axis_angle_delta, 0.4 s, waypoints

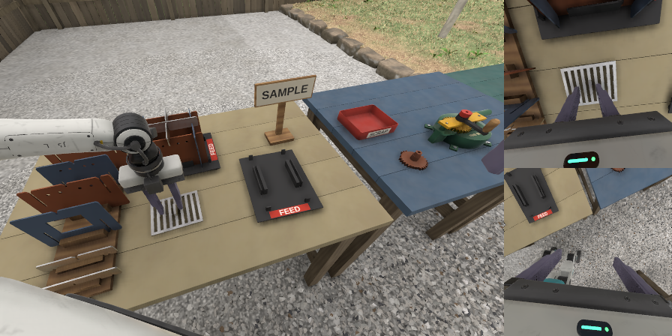R 394 -286 1170, 0 0 -100, 0 -100 0, 128. L 398 324 837, 0 1 -100, 56 -83 0, 40. Head 15 48. Camera 146 21 1353, 65 17 -74, 26 -97 0

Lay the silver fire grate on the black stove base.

right position: 0.0 0.0 0.0
left position: -0.1 -0.1 -1.6; rotation: -0.71 -0.51 0.48 0.5
